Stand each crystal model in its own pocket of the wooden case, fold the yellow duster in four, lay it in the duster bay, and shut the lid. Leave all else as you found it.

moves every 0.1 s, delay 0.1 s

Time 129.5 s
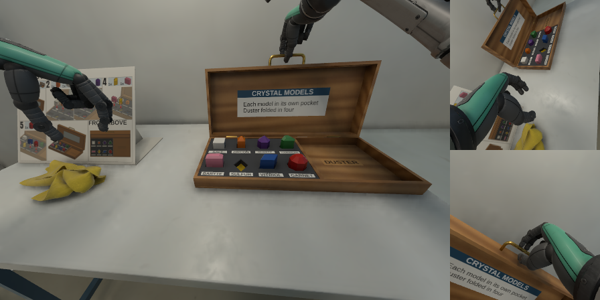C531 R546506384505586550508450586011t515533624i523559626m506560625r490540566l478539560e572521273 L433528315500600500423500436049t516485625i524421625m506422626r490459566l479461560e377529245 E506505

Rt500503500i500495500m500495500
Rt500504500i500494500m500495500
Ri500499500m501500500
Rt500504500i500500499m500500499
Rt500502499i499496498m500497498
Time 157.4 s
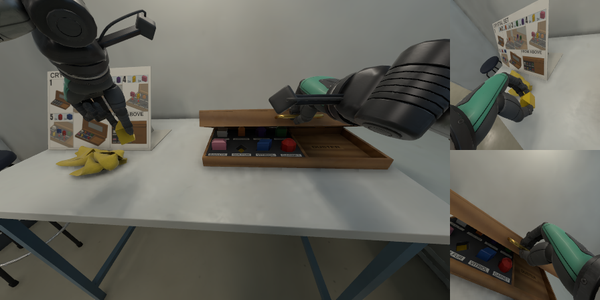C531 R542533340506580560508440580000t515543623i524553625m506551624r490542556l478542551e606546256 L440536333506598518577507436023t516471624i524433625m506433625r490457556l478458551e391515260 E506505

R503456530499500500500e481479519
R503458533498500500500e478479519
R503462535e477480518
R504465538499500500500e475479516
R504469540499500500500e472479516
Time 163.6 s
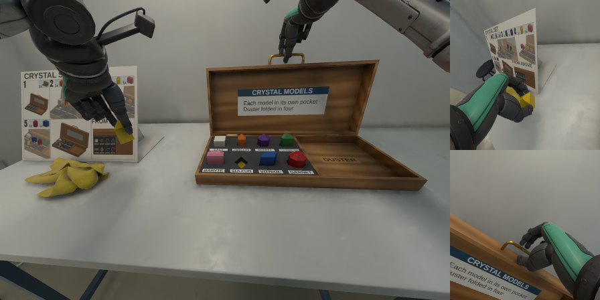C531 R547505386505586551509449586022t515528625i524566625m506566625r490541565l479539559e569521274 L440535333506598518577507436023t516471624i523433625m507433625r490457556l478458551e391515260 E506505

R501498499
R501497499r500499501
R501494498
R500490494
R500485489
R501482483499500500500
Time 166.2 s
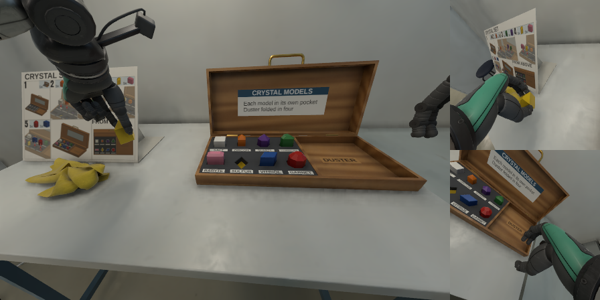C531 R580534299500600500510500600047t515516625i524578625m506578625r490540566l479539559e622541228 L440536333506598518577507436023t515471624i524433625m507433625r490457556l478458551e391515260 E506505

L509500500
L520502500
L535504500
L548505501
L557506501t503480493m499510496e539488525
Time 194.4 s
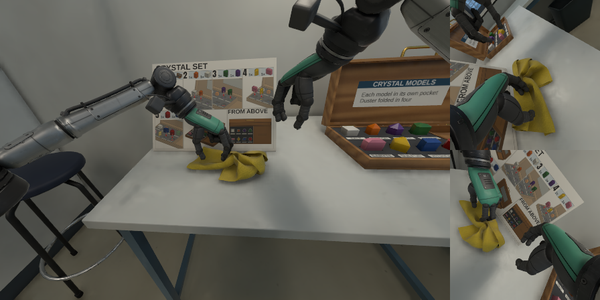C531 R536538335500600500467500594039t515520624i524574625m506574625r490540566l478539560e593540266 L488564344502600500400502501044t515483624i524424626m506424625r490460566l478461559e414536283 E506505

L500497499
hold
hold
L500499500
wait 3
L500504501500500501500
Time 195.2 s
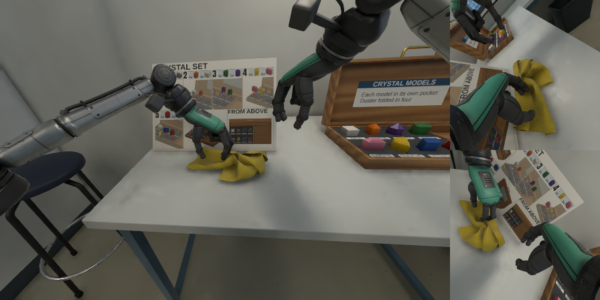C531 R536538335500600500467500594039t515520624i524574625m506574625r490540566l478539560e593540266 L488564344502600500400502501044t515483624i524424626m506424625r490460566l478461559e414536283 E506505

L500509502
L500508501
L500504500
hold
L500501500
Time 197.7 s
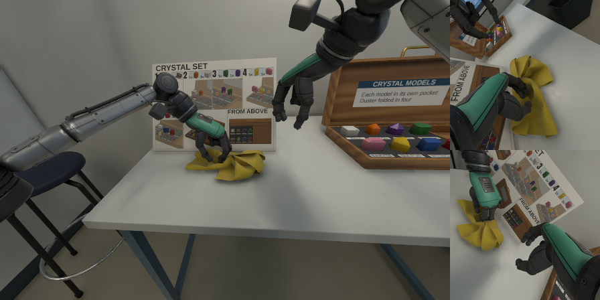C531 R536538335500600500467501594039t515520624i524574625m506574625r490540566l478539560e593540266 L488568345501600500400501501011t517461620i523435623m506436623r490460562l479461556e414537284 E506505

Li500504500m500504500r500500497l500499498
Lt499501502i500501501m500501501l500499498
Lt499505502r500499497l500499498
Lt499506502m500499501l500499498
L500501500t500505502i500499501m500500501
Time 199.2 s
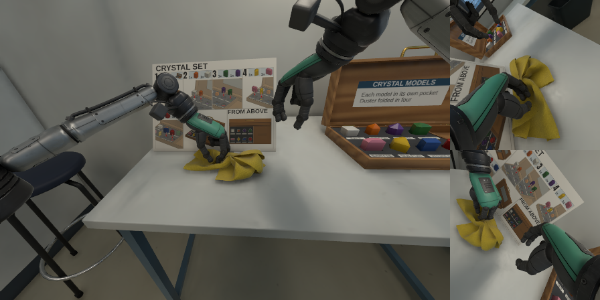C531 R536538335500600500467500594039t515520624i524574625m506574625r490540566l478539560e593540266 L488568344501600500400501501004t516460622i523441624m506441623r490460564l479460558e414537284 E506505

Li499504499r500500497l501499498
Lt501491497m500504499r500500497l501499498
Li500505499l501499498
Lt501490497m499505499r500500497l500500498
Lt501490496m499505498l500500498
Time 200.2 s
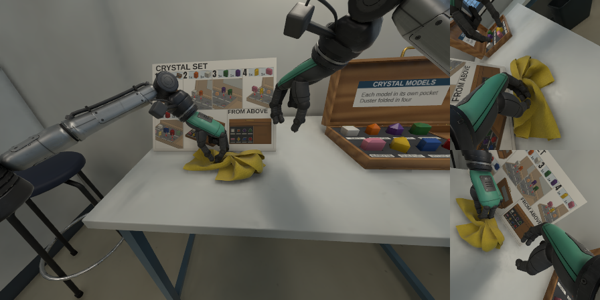C531 R533542337500600500467501594041t515519624i524575625m506575625r490540566l478539560e592542267 L488565344501600500400501501000t516458622i523442624m505444624r490459557l478459551e414536284 E506505

R479538509 L501468496r499499499
R481538508 L502461494m500506497r500499499
R485532506501500500500 L503459491e506479499
R491522503 L504459490r500499499e507477499
R496511501 L503463490500500501500
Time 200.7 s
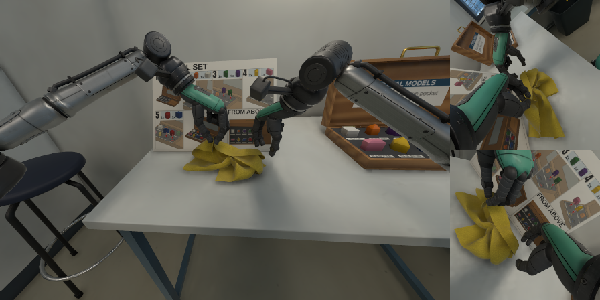C531 R525560341500600501466499594041t515519624i524575625m506575625r490540566l478539560e590551268 L489546341501600500400501501000t516458622i523442624m506444624r490457556l478458551e417528284 E506505

L502475493
R500500500 L501484496
L500493498
hold
L500500500
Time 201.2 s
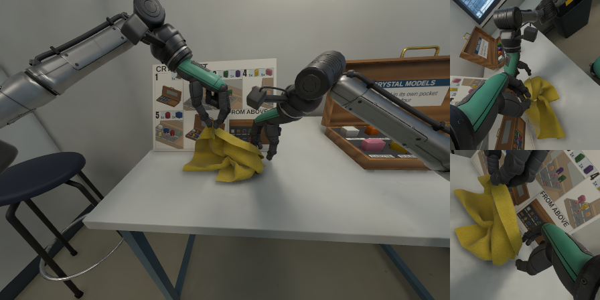C531 R524561341500600501466499594041t515519624i524575625m506575625r490540566l478539560e590551268 L490538339500600500400500501000t516458622i523442624m506444624r490457556l478458551e419524283 E506505

hold
hold
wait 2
L498496500
R500500500 L497492500
L495488500
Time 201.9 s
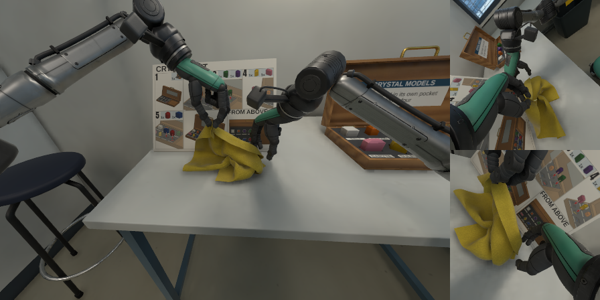C531 R525561341500600501466499594041t515519624i524575625m506575625r490540566l478539560e590551268 L489536339500600500400500501000t516458622i523442624m506444624r490457556l478458551e419523283 E506505

L494487500
L494488500
L496490500
hold
hold
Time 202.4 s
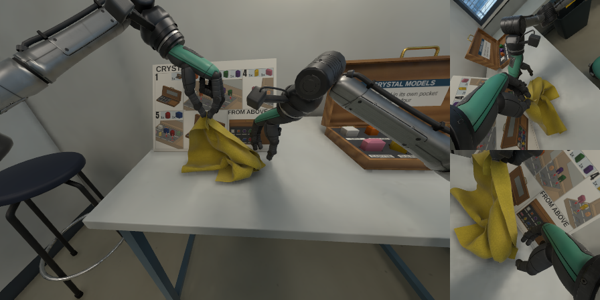C531 R525562341500600501466499594041t515519624i524575625m506575625r490540566l478539560e590551268 L487531339500600500400500501000t516458622i523442624m506444624r490457556l478458551e420521283 E506505

hold
hold
L500499500
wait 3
R497504504500502501500
R494508508501503501500
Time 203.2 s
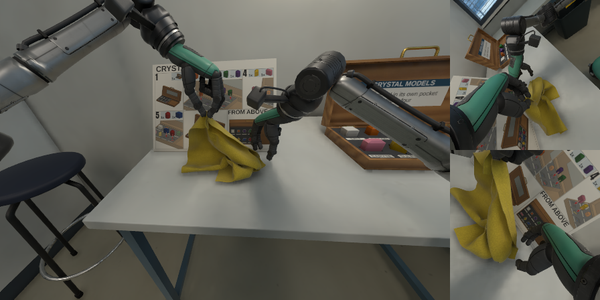C531 R524562341500600501467499594041t515519624i524575625m506575625r490540566l478539560e589552268 L487531339500600500400500501000t516458622i523442624m506444624r490457556l478458551e421521283 E506505

R493511509501503500500
R494510508501503500500
R496506504
hold
hold
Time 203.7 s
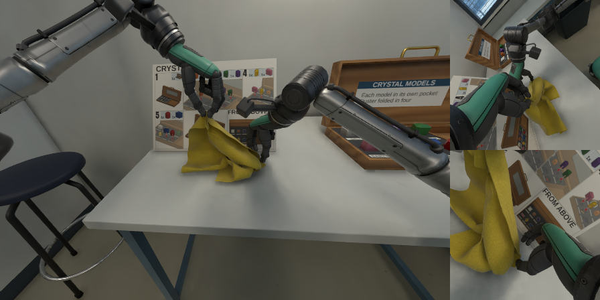C531 R522566345499600502471498596041t515519624i524575625m506575625r490540566l478539560e587553269 L487531339500600500400500501000t516458622i523442624m506444624r490457556l478458551e421521283 E506505

hold
R500500500
R500504500500501500500
R500509500
R501508500
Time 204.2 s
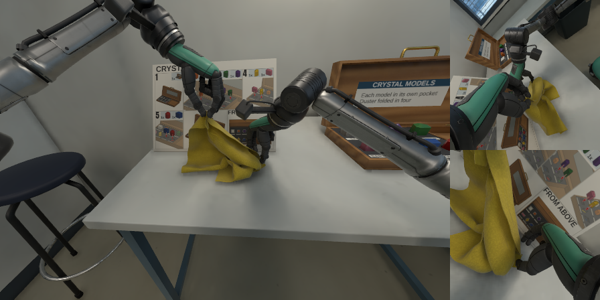C531 R522568345499600502472498596041t515519624i524575625m506575625r490540566l478539560e587554269 L487531339500600500400500501000t516458622i523442624m506444624r490457556l478458551e421521283 E506505

R501503500
R500501499
R500502499
R500502500
hold
Rt501498501
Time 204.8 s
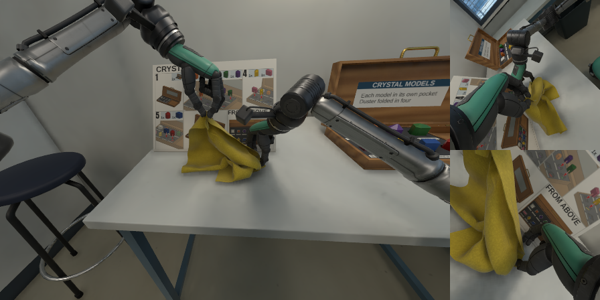C531 R522569345499600502472498596041t515519624i524575625m506575625r490540566l478539560e587555269 L487531340500600500400500501000t516458622i523442624m506444624r490457556l478458551e421521283 E506505

hold
Rt501500500i500499500m500499500
Rt501502500
Rt501510498i500495499m500495499r500500498l501500498
Rt500502500i500497500m500498500r500500499l501500500
Rt501508499i500496500m500496500r500500499l500500499
R500502500t500497501i500501501m500501501r500500501l500500501
Rt500498501i500499500m500499500
Rt500499501i500499500m500499500
Rt500507499i500495499m500495499r500500498l500500499
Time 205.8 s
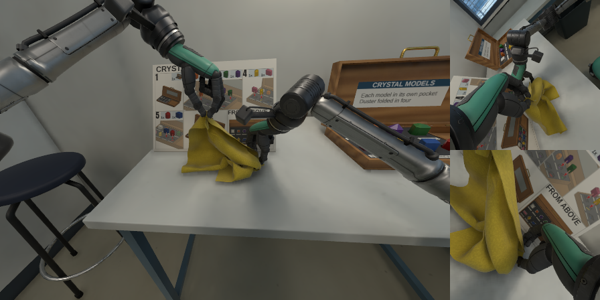C531 R522569345499600502472497596031t515525624i524571625m506571625r490540566l479539560e587555269 L487531340500600500400500501000t516458622i523442624m506444624r490457556l478458551e421521283 E506505

Rt500499500i500499500m500499500r499500500l500499500
Rt500507498i500496499m500497499r500500499l500500499
Rt500499501i500498501m500498501r500500501l500500501
Rt500504500i500498500m500497500r501500500l501500500
Rt500496502i500501501m500500501r500500501l500500501
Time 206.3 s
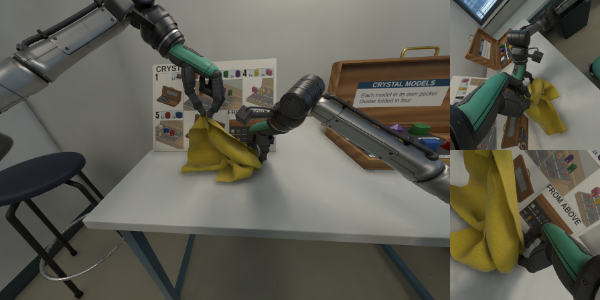C531 R522570345499600502472497596021t515530623i524566625m506566625r490540566l479539559e587555269 L487531339500600500400500501000t516458622i523442624m506444624r490457556l478458551e421521283 E506505

Rt500500501i500498499m500499499
Rt501508498i499494498m500495498r500500498l500500498
Rt500500501i500497500m500497500r499500500l501500500
Rt500506499i500498500m500497500r500500499l501500499
Rt499496501i501503501m500502501r500500501l500500501
Rt500501500i500499500m500499500
Rt500497501i500500501m500500501
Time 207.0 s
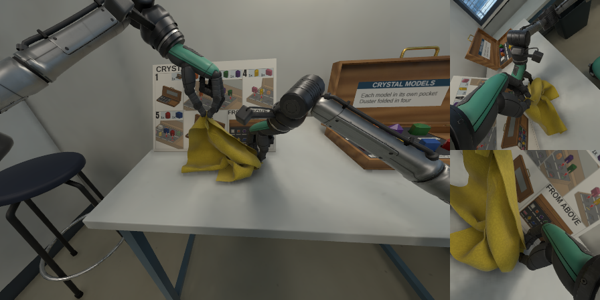C531 R522570345499600502472497596015t515534623i524564625m506564625r490540566l479539559e587555269 L487531339500600500400500501000t516458622i523442624m506444624r490457556l478458551e421521283 E506505

R501502500t500499501i500496500m500497500
Rt500502500i500499500m500499500
R500503500t499498501i500499500m500499500
Rt500502500i500498500m500498500
Rt500509497i499494498m500495498r500501498l501500498
Rt500501501i500497500m500497500r500500501l501500500
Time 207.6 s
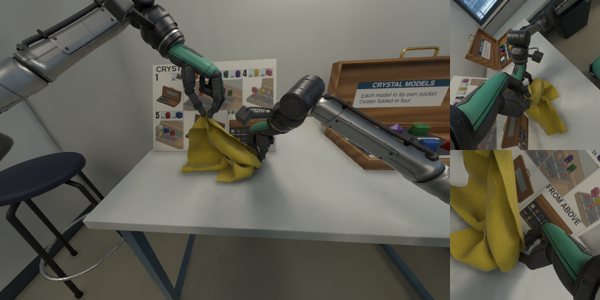C531 R522570345499600503472497596007t515537623i523559625m506560625r490540565l479539559e587555269 L487531340500600500400500501000t516458622i523442624m506444624r490457556l478458551e421521283 E506505

Rt500500502i500497501m500496501r500500501
Rt500499502l500500501
Rt500502501i500494500m500496500
R501503500t500504500i500492499m500494500 L500500500
Ri500492499
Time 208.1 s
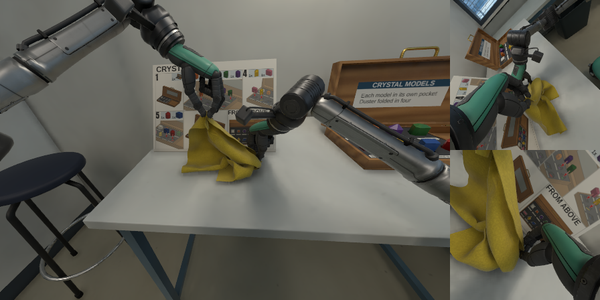C531 R522569345499600503472497596001t515540624i524557627m506555625r490540566l479539560e587555269 L487531340500600500400500501000t516458622i523442624m506444624r490457556l478458551e421521283 E506505

Rt501506500i499492499m500494500
R500502500i499494498m500494499
Rt501505498i499495498m500496498
R500503501t502516494i497491497m499492496r500500498l500500498
Rt503526489i496487495m498489493r500500497
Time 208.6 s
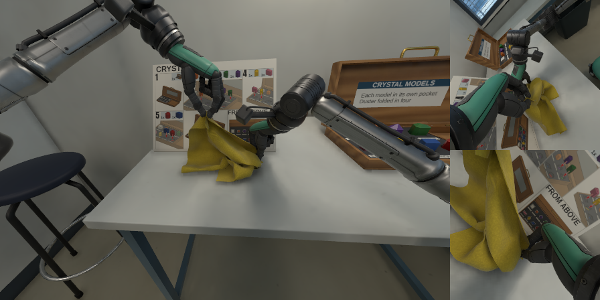C531 R522569345499600503472497596000t514541625i524549625m507549625r490540566l479539560e587555269 L487531339500600500400500501000t516458622i523442624m506444624r490457556l478458551e420521283 E506505

Rt504530487i495486494m498488493l501500497
Rr500500497
R500502500i493488495r500500497l501501497
Rr500500497
Rr500500497l500500498
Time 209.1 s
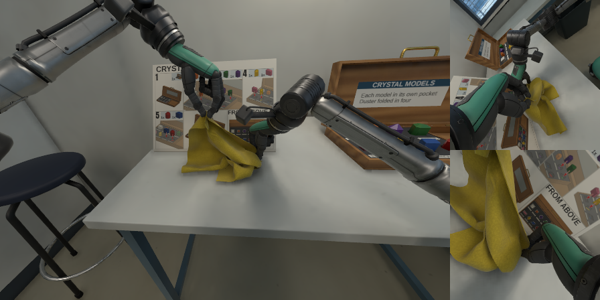C531 R522569345499600503472497596000t514543625i524549625m506547625r490540561l479540555e587555269 L487531339500600500400500501000t516458622i523442624m506444624r490457556l478458551e420521283 E506505

Ri495486494r500500497l500500498
Rl500500498
Rr500501498l500501498
Ri494488495
Rr500501499l500501499
R500500500r499501499l500501499
R500497500
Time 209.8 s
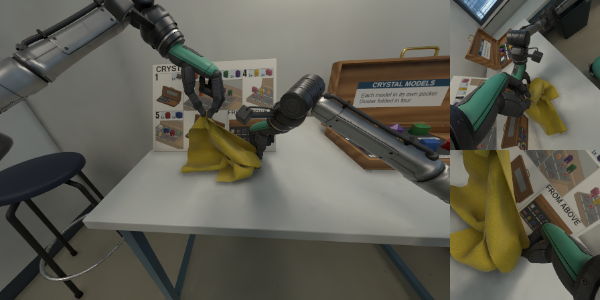C531 R522569345499600503472497596000t515543625i527548625m506546624r490541557l478541552e587555269 L487531339500600500400500501000t516458622i523442624m506444624r490457556l478458551e420521283 E506505

R500494500r499501499
R500487499r500501499
R500479499r500502499
R500475499
R499475500
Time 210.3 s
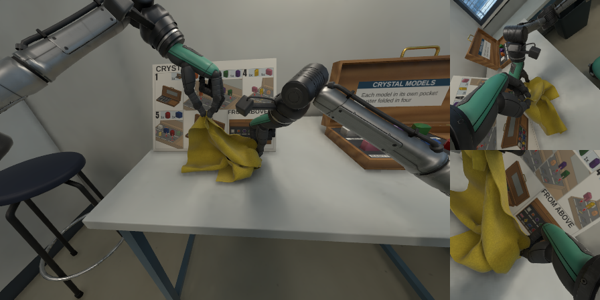C531 R522563345499600503472497596000t515543625i527548625m506546624r490543556l478542551e586551270 L487531339500600500400500501000t516458622i523442624m506444624r490457556l478458551e420521283 E506505

R500480500
R500486499
R500493499
hold
hold
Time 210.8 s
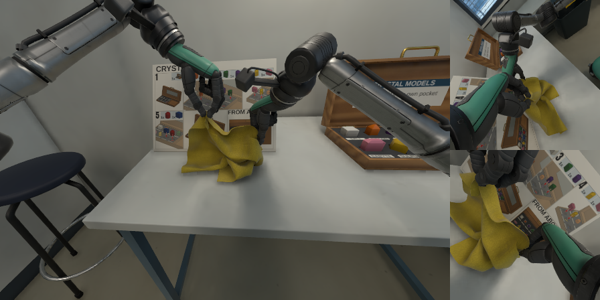C531 R522555345499600502472498596000t515543625i527548625m506546624r490543556l478542551e585548271 L487531339500600500400500501000t516458622i523442624m506444624r490457556l478458551e420521283 E506505

hold
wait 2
R500500500
R500498498 L500499498
R502493493 L500496494
R504486486 L500491488
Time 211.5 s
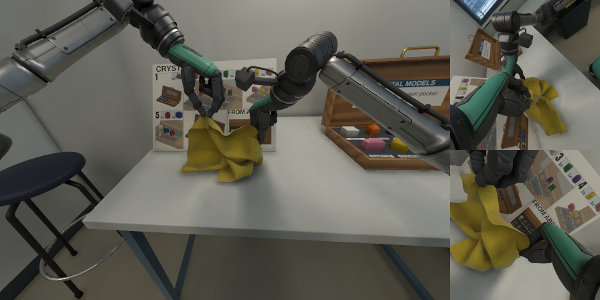C531 R522554344499600502472497596000t515543625i527548625m506546624r490543556l478542551e585548271 L486530338500600500400500501000t516458622i523442624m506444624r490457556l478458551e420521282 E506505

R506477477 L500486481
R509470470 L500482475500499500500
R510466465499500500500e512485494 L500479472
R510464463e511482494 L501478470
R510464463e509482494 L501479470
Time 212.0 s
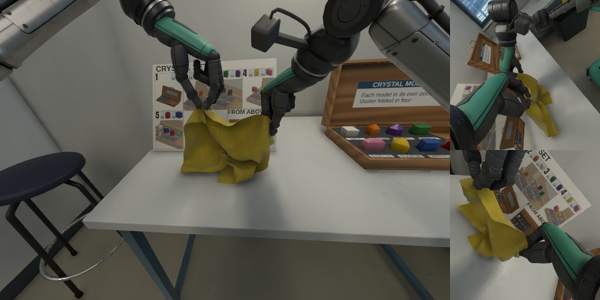C531 R526540330499600503472497596000t515543625i527548625m506546624r490543556l478542551e590543269 L487522327501600500400501500000t516458622i523442624m506444624r490457556l478458551e415519280 E506505

R511464463e512475491 L500479470
R510463463499500499500e517465485 L501479470500499500500
R510463463498500499500e518460480 L501478470
R511463463e516458476 L501477470
R511464463e515462473 L501478470e498495496
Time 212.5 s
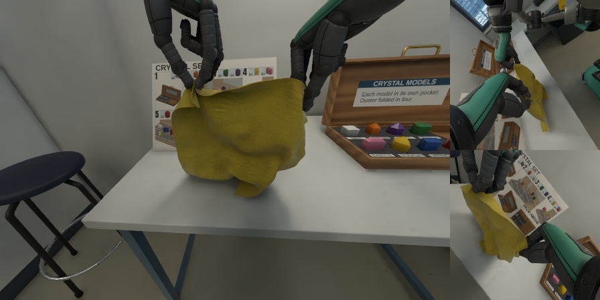C531 R532518308500600502472498596000t515543625i527548625m506546624r490543556l478542551e599523259 L487509309501600500400501499000t516458622i523442624m506444624r490457556l478458551e410513275 E506505

R510464463e512464472 L501479470e497487492
R510465464498500500500e507471477 L500481471499499501500
R509467464e505475478 L500481469
R507476465497500500500e504482482 L499487469
R505486467495500501500e503489488 L498494470
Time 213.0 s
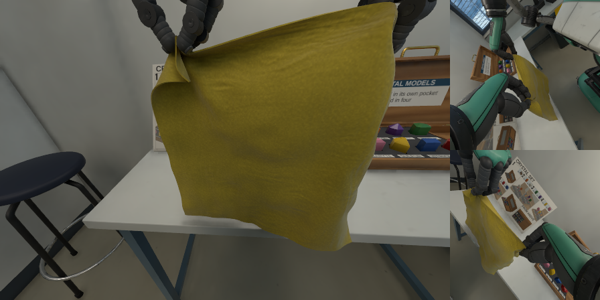C531 R537501288500600499472501596000t515544625i527548625m506546624r490543556l478542551e604508246 L488499292500600500400500499000t516458622i523442624m506444624r490457556l478458551e408508271 E506505

R502495472494500501500e503496493 L498501474500500500500
R501502479495500500500 L498505481
R501504488496500500500 L497505488
R501502496 L498503495
hold
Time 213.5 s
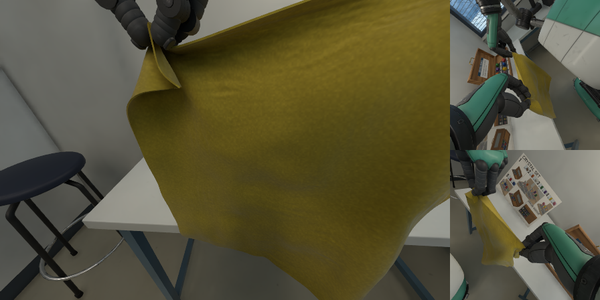C531 R537500278499600492472508596000t515544625i527548625m506546624r490543556l478542551e605507244 L487500283500600500400500499000t516458622i523441624m506443624r490457556l478458551e405508269 E506505

R501500500
L499500501
hold
hold
hold
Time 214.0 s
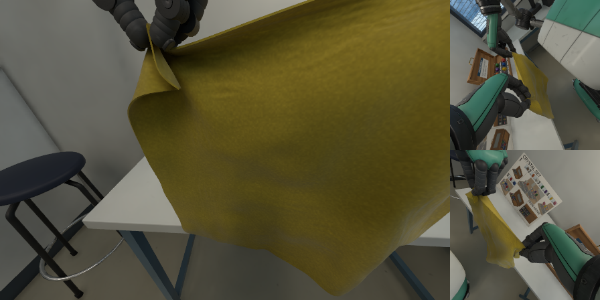C531 R537501278499600492472508596000t515544625i527548625m506546624r490543556l478542551e605507244 L487500283501600500400501499000t516458622i523441624m506443624r490457556l478458551e405508269 E506505

hold
R500507501499500501500 L499508501
R500517501498500501500 L500518500
R499531501496500500500 L500531500
R499542501496500501500 L500542501e483519497
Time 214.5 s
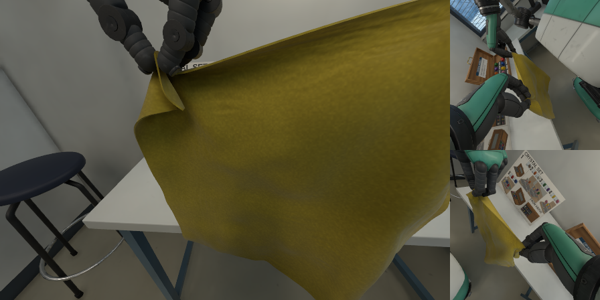C531 R536508278499599489472511595000t515544625i527548625m506546624r490543556l478542551e607511244 L488507282500600500400500499000t516457622i523442624m506443624r490457556l478458551e402512269 E506505

R499547505497500501500 L501547504
R500547509 L502547509
R501542518502500500500e513522494 L503542519
R502536527506500500500e511519494 L503536528
R503529535509500500500e506516499 L503529535
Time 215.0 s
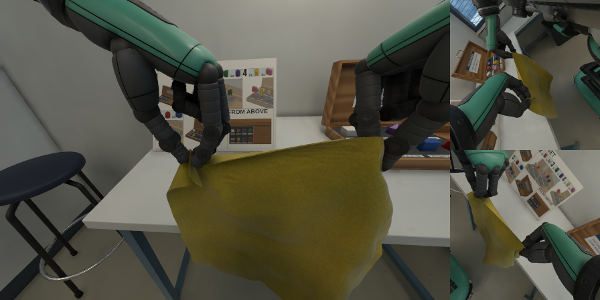C531 R536530285499599490472510596000t515544625i527548625m506546624r490543556l478542551e614522241 L489530290500600500400500499000t516457622i523442624m506443624r490457556l478458551e396523270 E506505

R503524539509499499500e502515501 L503524539501500500500
R503519542506499500500e499511506 L504518542
R504514546504500500500e495508511 L505514545502500500500
R505509548 L505509547503500500500
R504508548 L504507547e520500513
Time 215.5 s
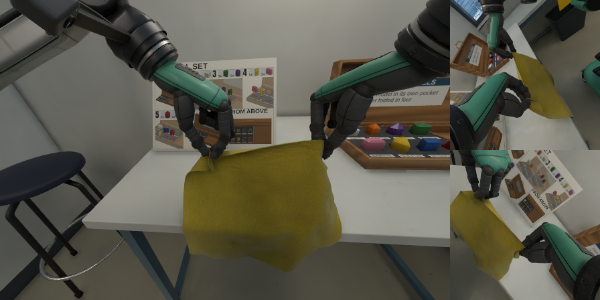C531 R538539306500600498471501596000t515544625i527548625m506546624r490543556l478542551e613527244 L491539311500600501400500499000t516457622i523442624m506443624r490457556l478458551e401527274 E506505

R504507548 L504506547503500500500e522498513
R504507549 L505506547e524500513
R505507549 L505507547503500500500e526502513
R504507548 L505507547503500499500e528499512
R504507546 L505506544503501499500
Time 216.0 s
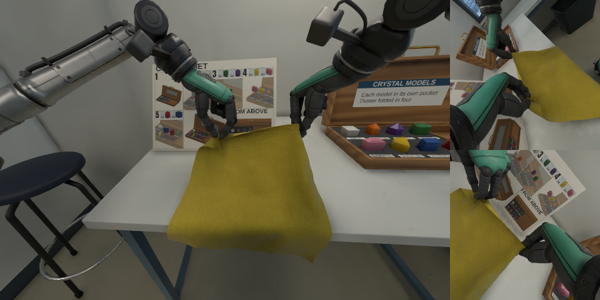C531 R541543334500600498471502596000t515544625i527548625m506546624r490543556l478542551e604528256 L493543339500600505400500499000t516457622i523442624m506444624r490457556l478458551e417526283 E506505

R504506542 L504504540503500500500
R503506532 L503504531
R502504521 L502502520502500500500
R501502510 L501500509
hold
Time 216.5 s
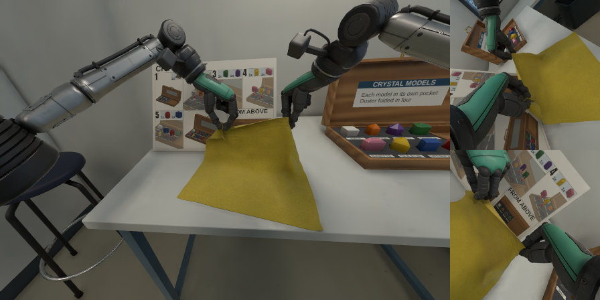C531 R543546348500600498471501596000t515544625i527548625m506546624r490543556l478542551e597529262 L495545353500600508400501499000t516457622i523442624m506444624r490457556l478458551e429526286 E506505

L500499500
R500500500
hold
hold
hold
R500504500 L500504500
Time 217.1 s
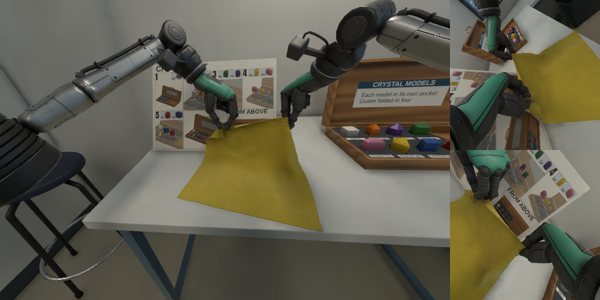C531 R543546349500600499471501596000t515544625i527548625m506546624r490543556l478542551e596529263 L495545353500600509400500499000t516457622i523442624m506444624r490457556l478458551e429526287 E506505

R500511501 L500511501
R500520503 L500519503
R500524504t503526488m499490494e504508498 L501523504
R500521504t501514494i495496498m500499498r500499502l500499501 L501521504t500497498i500501499m500500499r500501502l500501501
R500514502t500491499i498512501m501513501r500499504l500499503 L500514502t500512502i500491501m500489501r500502506l501501503
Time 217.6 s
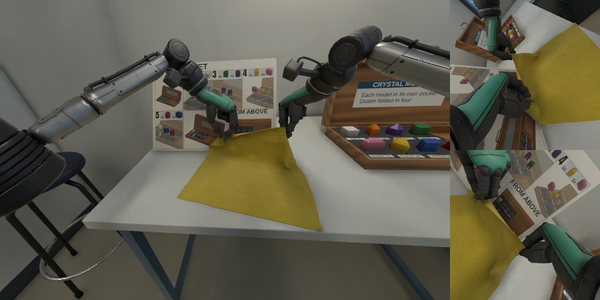C531 R543556350500600499471501596000t515544625i526548625m505547624r490543556l478541551e598533262 L495555355500600508400500499000t516458622i523442624m506443624r490457556l478459551e428531287 E506505

R500507501t501480500i499524501m501525503r500496507l501497506 L499507501t499523502i501484501m501482501l501502507
R500501500t501479500i500525499m501526501r500498507l501498507 Lt499523502i500484501m500483501l500501505
R500500497501499500500t500479500i499518499m500517500r500499505 L500499498r500500502
R499499493501497500500t499489500r500501503 L499499494500501500500i500497500m500497500r500500502l500500502
R498498481500490500500i499502500r500500502 L494498485499504500500r500500502e485499496
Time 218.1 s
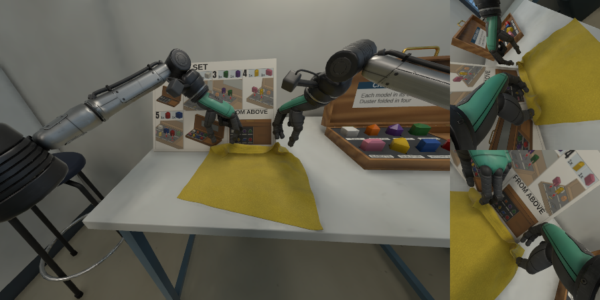C531 R543558350500600500470500595039t515521624i524575625m507574625r490540565l479539559e598534262 L495557355500600509400500499041t515481624i523425625m506425625r490459562l478460557e428532287 E506505

R495498466500482500500t500499500 L489497475498506500500r500500502
R493497451500474500500 L484496464498508500500r500500502l501500501
R491496440500468501500e525506474 L481496455497510500500
R490496434500465501500 L480496451496511500500
R491496434500465500500 L480496451496512501500r500501501
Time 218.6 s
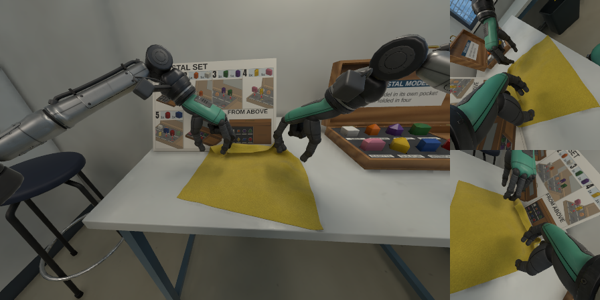C531 R538556323499600501428498569042t515518624i524576625m507575625r490540566l479539559e611538250 L487555334501600505401501515042t515482624i524425625m506425625r490459565l479461559e410534282 E506505

R492500439499467500500 L481500455496511501500e472504484
R492504446499471500500 L483504460497509500500e474504484
R494511459499480500500 L487511469497507500500e480507487
R496517473499488500500 L491517480
R498517486499494501500 L496517490499502500500
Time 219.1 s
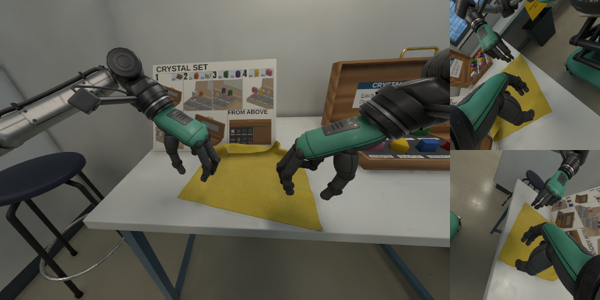C531 R535560298499600501405499532042t515518624i524576625m507575625r490540566l479539559e617542241 L479559315501600501404501529042t515482624i524425625m506425625r490460566l479461559e397538274 E506505

R499513494 L499513495
R499506498 L499506498
hold
R500500500 L500500500
hold
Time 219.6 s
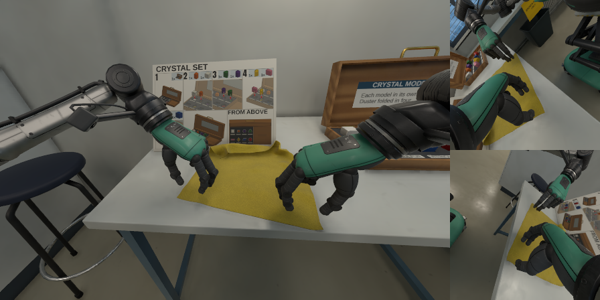C531 R534563297498600501405498530042t515518624i524576625m507575625r490540566l479539559e618543239 L478563314501600501405501530042t515482624i524425625m506425625r490460566l479461559e396539273 E506505

hold
hold
R499505499 L499505499
R496517497500500499500 L498514498499500500500
R495520497 L498517499
R497511499 L499510500
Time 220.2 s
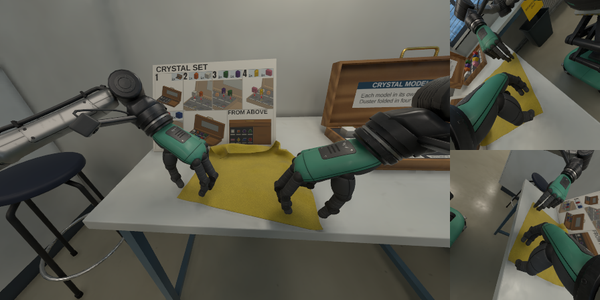C531 R533568296499600500405499530042t515518624i524576625m507575625r490540566l479539559e618545239 L478567314501600499405501530042t515482624i524425625m506425625r490460566l479461559e395542272 E506505

R500504499 L499504499
L500502499
R500503500499499500500i500499500 L500502500
Rt501501501
hold
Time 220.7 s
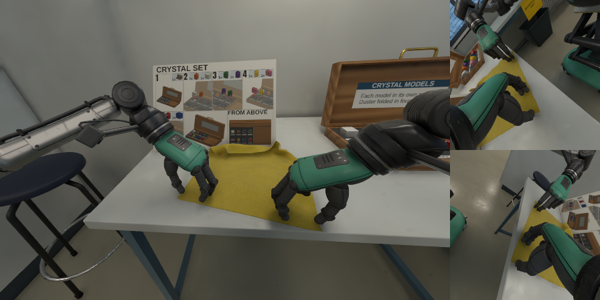C531 R533569296499600500405499530043t515517624i524575625m507575625r490540566l479539559e618545240 L478569314501600500405501530042t515482624i524425625m506425625r490460566l479461559e395542272 E506505

Lt501499501i500499501
Lm500499501
R499503501t501502500 L501502500
R498503501t501509498i500496499m500496499r500500499l500500499 L502503500t501492498i500504499m500504499r500500499
R497502501t502517497i499493499m500493498r500500497l500500498 L503503499t501484497i499508499m500508498r500500497l500500497
R497502501t502520496i499491499m499491498l501500497 L503502499t501480495i499510498m500510497
